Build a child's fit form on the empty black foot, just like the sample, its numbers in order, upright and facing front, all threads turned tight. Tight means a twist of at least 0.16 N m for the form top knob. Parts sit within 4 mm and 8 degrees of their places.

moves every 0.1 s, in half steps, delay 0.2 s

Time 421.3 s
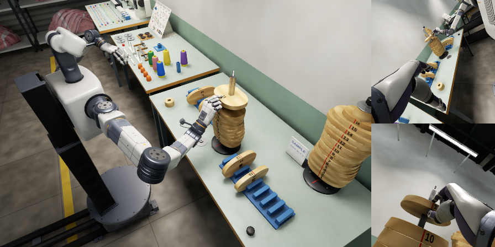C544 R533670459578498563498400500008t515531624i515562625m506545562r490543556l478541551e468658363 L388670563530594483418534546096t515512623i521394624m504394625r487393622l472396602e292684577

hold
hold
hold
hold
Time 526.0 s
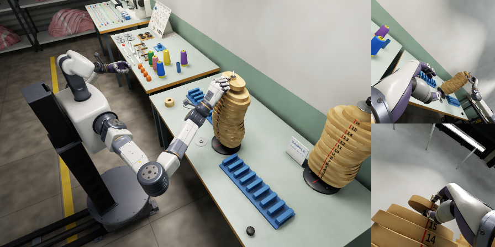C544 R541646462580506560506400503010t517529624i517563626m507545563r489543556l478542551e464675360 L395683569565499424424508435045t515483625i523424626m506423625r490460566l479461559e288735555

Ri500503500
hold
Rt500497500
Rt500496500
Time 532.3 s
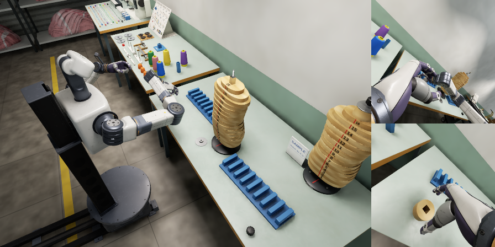C544 R460734563500600500587500549096t515491624i524603625m507604625r490540566l478539560e476702478 L395683569565499424424508435045t515483625i523424626m506423625r490460566l479461559e288735555

Ri500497500m500495500
Rt500506501
Rt500501500m500497500
Rt500499500
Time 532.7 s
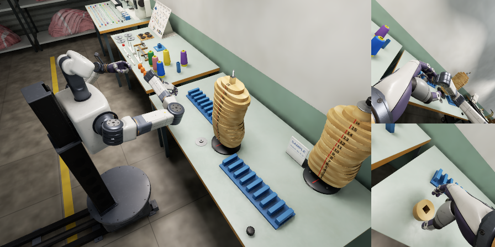C544 R460734563500600500587500549082t515499625i524596625m506597625r490540566l478539560e476702478 L395683569565499424424508435045t515483625i523424626m506423625r490460566l479461559e288735555

hold
R500506500
R499520498
R499532498
R499540498
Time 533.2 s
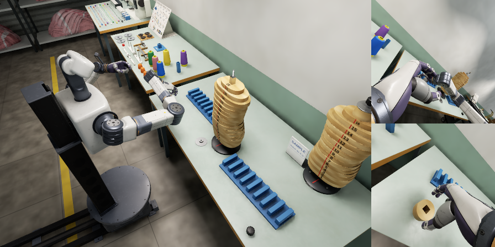C544 R460735563500600500587500549082t515498625i524595625m506596625r490540566l478539560e476703477 L395683569565499424424508435045t515483625i523424626m506423625r490460566l479461559e288735555

R500542500
R500536500
R500522500
R502510499
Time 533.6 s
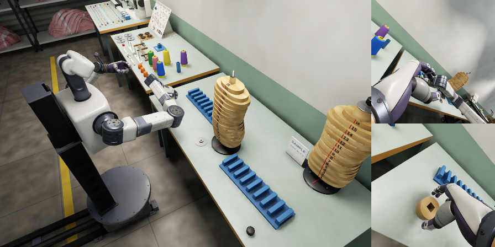C544 R460744563500600500587500549082t515498625i524595625m506596625r490540566l478539560e475707476 L395683569565499424424508435045t515483625i523424626m506423625r490460566l479461559e288735555

hold
hold
hold
Rt500503500i500495500m500495500
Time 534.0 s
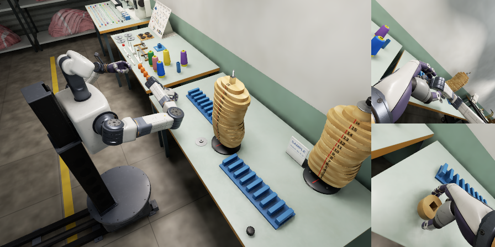C544 R460746563500600500587500549082t515498625i524595625m506596625r490540566l478539560e475708476 L395683569565499424424508435045t515483625i523424626m506423625r490460566l479461559e288735555

hold
Rt500503500i500495500m500495500
Rt500503500i500495500m500495500
Rt500503500i500495500m500495500
Rt500503500i500495500m500495500
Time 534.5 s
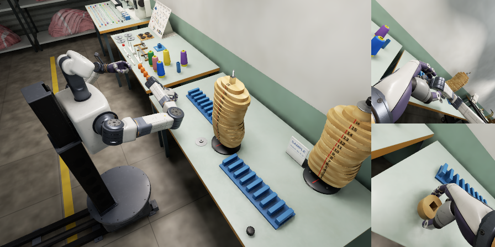C544 R460746563500600500587500549072t515502625i523589625m506589625r490540566l478539560e475708476 L395683569565499424424508435045t515483625i523424626m506423625r490460566l479461559e288735555

Rt500503500i500495500m500495500
Rt500503500i500495500m500495500
Rt500499500i501500500m500499500
Rt500508500i500497500m500497500r500500499l501500499
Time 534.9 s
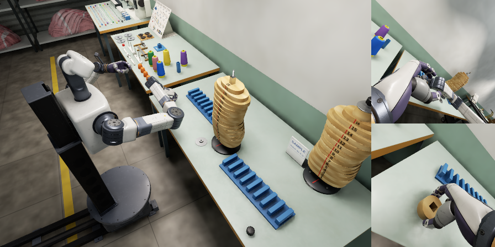C544 R460746563500600500587500549065t515504625i524583625m506583625r490540566l478539560e475708476 L395683569565499424424508435045t515483625i523424626m506423625r490460566l479461559e288735555

Rt501518500i499493500m500494499r500500497l501500497
Rt501523498i499490499m500491498
Ri499490499m500490498r500500497l501500497
Rt501522498i499488499m500488498r500500497
Rl501501498
Rr500500497l500500498
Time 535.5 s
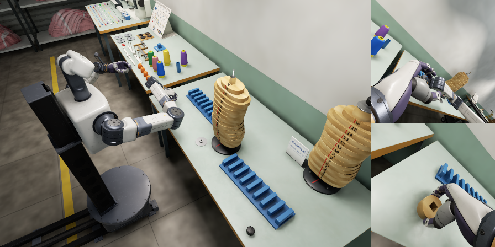C544 R460746563500600500587500549062t515507625i524583625m506583625r490540562l479539556e475708476 L395683569565499424424508435045t515483625i523424626m506423625r490460566l479461559e288735555

hold
R500496500r500501497l500500498 L500498500
R500488500e501482502 L500490500e497488500
R500478500e501470502 L500478500e499476498
R500466500r500501499l500501499e498464501 L500468500e499466498
